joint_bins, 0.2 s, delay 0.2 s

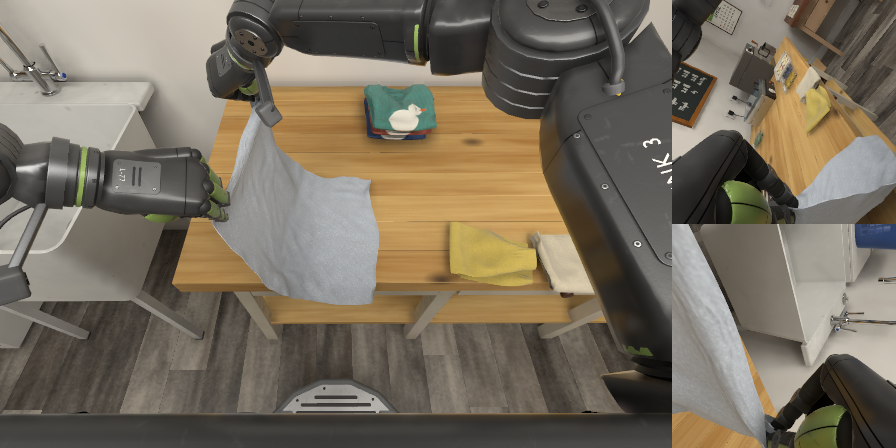R joints 105 -6 -109 62 89 -41 -31, 617 152 1077, 64 -17 -75, 1 98 -21, 0, tips 14 38 126, 17 50 125, 6 45 63, -10 43 56, -22 42 51. L joints 91 83 -86 139 108 -40 -46, 348 158 1083, 37 -21 -91, 0 98 -22, 0, tips 8 -41 125, 17 -49 125, 6 -45 63, -10 -43 56, -22 -42 51. Torso joints 470. Base. Head 0 56. Camera 107 2 1427, 55 0 -83, 0 -100 0

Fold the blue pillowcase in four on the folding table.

122 125 135 123 121 124 127 0 128 128 128 128 128 128 128 128 128 128 128 128 128 128 128 125 132 126 125 134 128 117 0 128 128 128 128 128 128 128 128 128 128 128 128 128 128 128 128 128 128 128 128 128
